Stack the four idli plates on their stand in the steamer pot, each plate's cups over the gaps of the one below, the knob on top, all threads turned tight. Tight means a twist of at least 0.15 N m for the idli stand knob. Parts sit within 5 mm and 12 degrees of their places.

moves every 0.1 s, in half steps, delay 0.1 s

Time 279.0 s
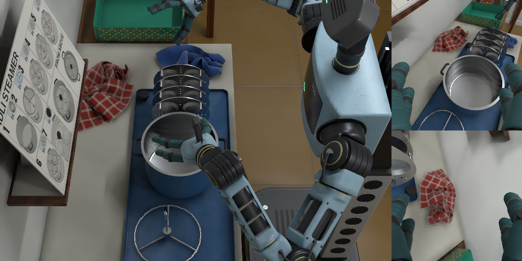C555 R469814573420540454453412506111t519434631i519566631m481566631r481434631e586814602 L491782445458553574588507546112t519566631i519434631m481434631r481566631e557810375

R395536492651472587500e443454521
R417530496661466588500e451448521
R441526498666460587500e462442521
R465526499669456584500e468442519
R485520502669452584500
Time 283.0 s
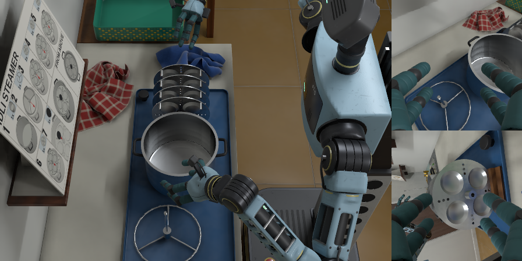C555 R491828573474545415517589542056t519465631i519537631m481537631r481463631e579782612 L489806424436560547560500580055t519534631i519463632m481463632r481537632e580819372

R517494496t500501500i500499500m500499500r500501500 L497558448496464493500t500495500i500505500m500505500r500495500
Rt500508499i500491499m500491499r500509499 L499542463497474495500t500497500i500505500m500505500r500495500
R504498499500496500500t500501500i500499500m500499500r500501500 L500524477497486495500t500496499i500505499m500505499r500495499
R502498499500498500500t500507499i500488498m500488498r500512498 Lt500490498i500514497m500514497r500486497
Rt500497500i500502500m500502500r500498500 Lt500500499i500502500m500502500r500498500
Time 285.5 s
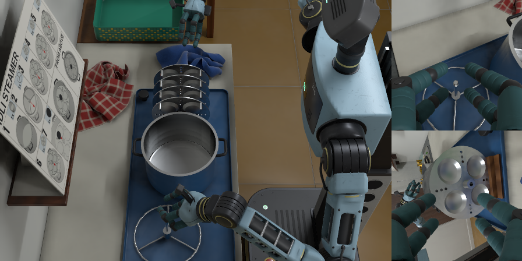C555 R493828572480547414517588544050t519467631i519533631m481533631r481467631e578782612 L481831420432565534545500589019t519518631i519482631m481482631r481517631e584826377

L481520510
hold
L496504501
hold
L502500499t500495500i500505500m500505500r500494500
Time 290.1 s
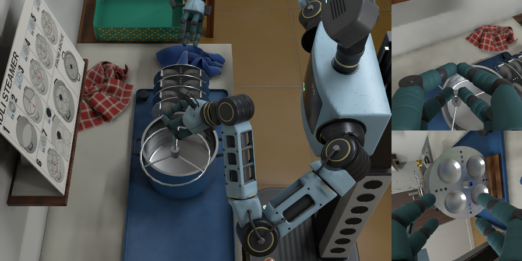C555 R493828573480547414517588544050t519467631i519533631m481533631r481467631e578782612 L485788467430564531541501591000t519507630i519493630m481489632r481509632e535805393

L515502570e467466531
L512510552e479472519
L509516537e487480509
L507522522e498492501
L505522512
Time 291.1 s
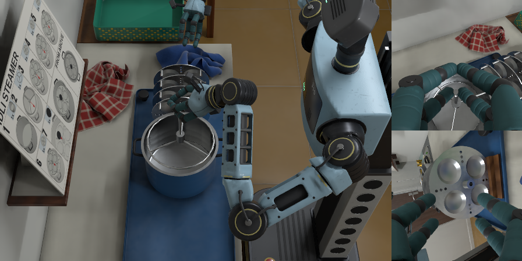C555 R493828573480547414517588544050t519467631i519533631m481533631r481467631e578782612 L487793478430564531541500591000t519507630i519493630m481489632r481509632e531800397

hold
hold
hold
L503498497
hold
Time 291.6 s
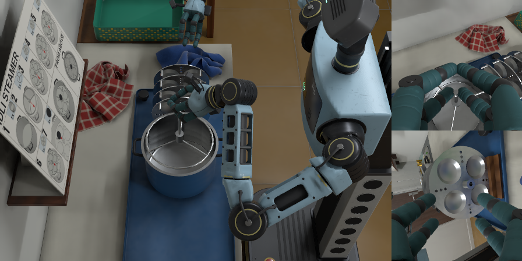C555 R493828573480547414517588544050t519467631i519533631m481533631r481467631e578782612 L487793478430564531541500591000t519507630i519493630m481489632r481509632e531800397

hold
L503498497
hold
hold
hold
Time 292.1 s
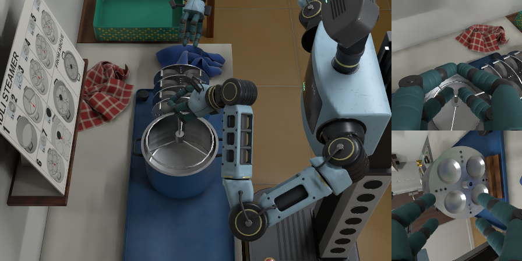C555 R493828573480547414517588544050t519467631i519533631m481533631r481467631e578782612 L487793478430564531541500591000t519507630i519493630m481489632r481509632e531800397

hold
hold
hold
hold
R502508492494500500500t500505500i500495500m500495500r500505500 L500502498500492500500
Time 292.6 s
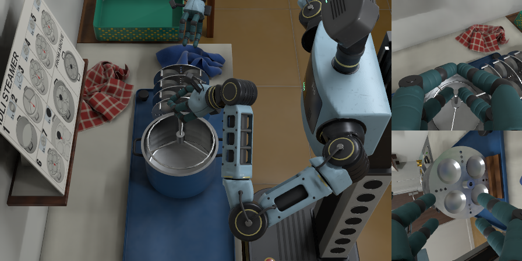C555 R493828573480547414517588544050t519467631i519533631m481533631r481467631e578782612 L487793478430564531540500591000t519507630i519493630m481489632r481509632e531800397

R501520488487500501500 L500506500500486500500e491488510
R501536480479500501500t500505500i500495500m500495500r500505500 L500512500500482500500e490482508
R501550473471500499500t500503500i500494499m500494499r500506499 L500518500502484500500e494482500
R500560467465500499500t500512497i500481495m500481495r500519495e462542486 L500528498502488500500
R501566465461500500500t500504500i500493499m500493499r500507499e455550481 L500542498
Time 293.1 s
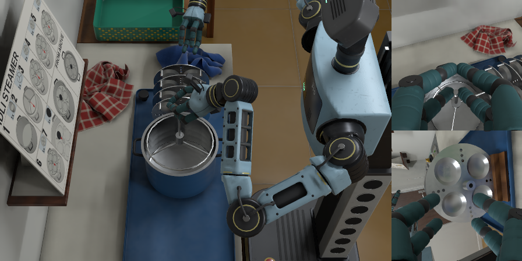C555 R493837568480530407517595527025t519478630i519519629m481519629r481481629e574787610 L486797478427564523530500595000t519507630i519493630m481489632r481509632e530798397

R501562465463500501500t500498501i500504501m500504501r500496501 L500564498
R500558469465500499500 L503586497
R501546473473500499500 L503602497
R501532482481500501500 L505610497
R503516488489500501500 L505604497
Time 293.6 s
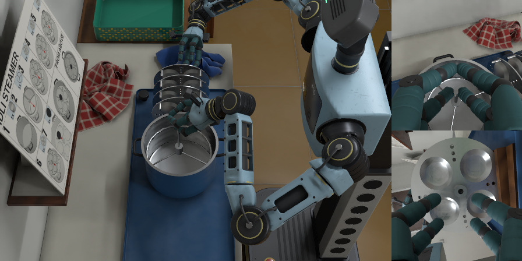C555 R492847563481509402517598506037t519473631i519527631m481527631r481474631e566798605 L486817478427564523530500595000t519507630i519493630m481489632r481509632e536805394

L505594497
R503500497 L505572497
L504552499
L502538499
L502532499
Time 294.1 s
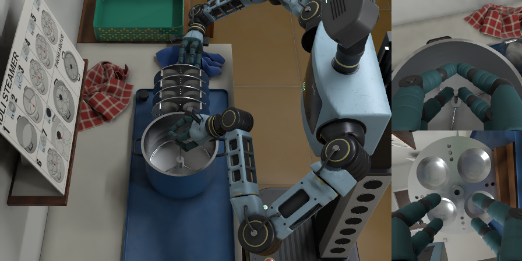C555 R493848562481508402517598505037t519473631i519527631m481527631r481473631e565799605 L486831478427564523530500595000t519507630i519493630m481489632r481509632e540811391

L501520496
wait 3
Lr500493497
Lt500501500i500500499m500504498r500496498
Lt500506501i500495500m500499499r500503499
Lt500509501i500491501m500495500r500507500
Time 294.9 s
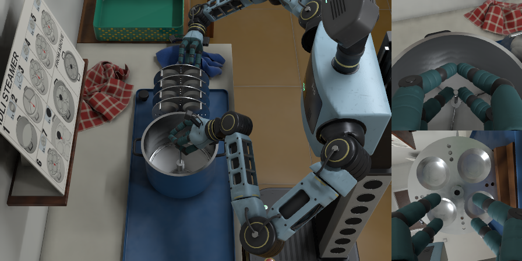C555 R493848562481508402517598505037t519473631i519527631m481527631r481473631e565799605 L486833478427564523530500595003t519510631i519491630m481488631r481510631e541812391

Lm500495500r500507500
Lm500496500r500505500
hold
L502500499
L504498499t500505500i500494500m500495500r500505500
L511486497t500510500i500489500m500490500r500510500
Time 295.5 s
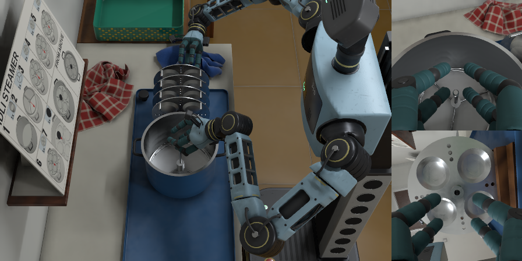C555 R493848562481508402517598505037t519473631i519527631m481527631r481473631e565799605 L486833478427564523530500595020t519518631i519482631m481482631r481518631e541812391

L518472492
L530454489
L538440487
L543432486
L543434484
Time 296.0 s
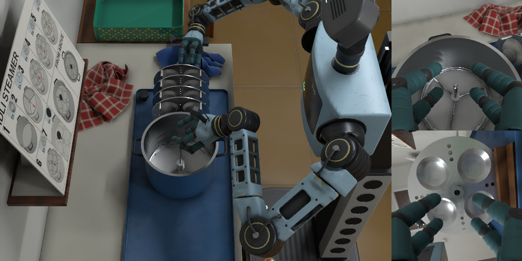C555 R493848562481508402517598505037t519473631i519527631m481527631r481473631e565799605 L492823476427564523530499595036t519526631i519474631m481474631r481526631e540809390

L536446486
L528460488
L516476494
hold
hold
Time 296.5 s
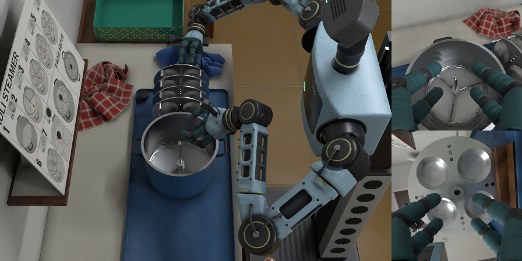C555 R493848562481508402517598505037t519473631i519527631m481527631r481473631e565799605 L497815474427564523530500595036t519526631i519474631m481474631r481526631e539806390

hold
hold
R503500480t500503500i500497500m500497500r500503500
R501500463t500507498i500489498m500489498r500511498
R502500451t500503499i500496499m500496499r500504499
R502500449500500498500t500508498i500488497m500488497r500512497
